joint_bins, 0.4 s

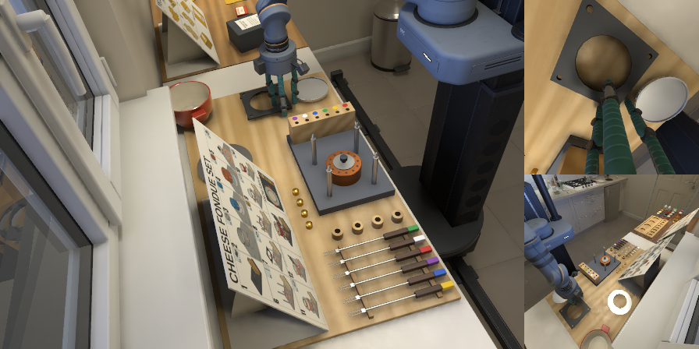R joints 56 -61 47 117 -5 19 16, 478 -102 829, 0 0 -100, -26 -97 0, 55. Torso joints 793. Base. Camera 694 929 1662, -7 -68 -73, -96 24 -13

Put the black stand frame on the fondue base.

128 128 129 127 128 128 128 31 128 128 128 128
